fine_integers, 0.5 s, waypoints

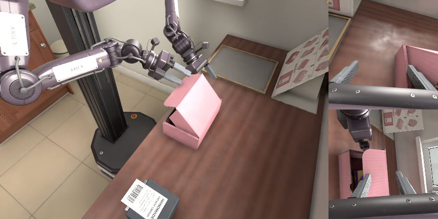R 394 19 194, 79 37 -49, 53 0 85, 56. L 458 165 83, 77 -10 -63, -1 -99 15, 110. Base. Camera 628 -494 679, -34 54 -77, 86 52 -1
39390,1927,19388,15043,18521,12539,5576,45759,16512,8260,27180,813,12765,10953,0,0,0

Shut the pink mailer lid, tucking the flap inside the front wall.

40999,1830,15628,16012,19190,11965,5593,45646,16579,7192,27243,776,12722,10964,2,-3,0
